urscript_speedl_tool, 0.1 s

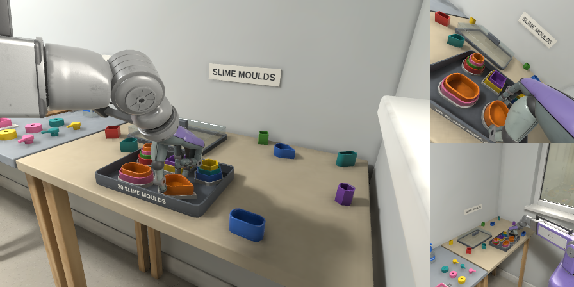R -75 257 453, -3 100 1, 45 1 89, 49, tips 15 14 122, 24 77 123, 7 78 123, -8 30 74, -18 32 66. Base. Camera 293, 1 37 93, 100 -3 0

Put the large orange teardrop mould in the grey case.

speedl(in_tool([-0.001, 0.002, 0.010, 0.00, 0.00, 0.00]), a=5)
rq_move(117)
set_thumb([0.000, -0.011, 0.010])
set_index([0.000, 0.000, 0.000])
set_middle([0.000, 0.000, 0.000])
set_ring([0.000, 0.000, 0.000])
set_little([0.000, 0.000, 0.000])
set_base([0.000, 0.000, 0.00])
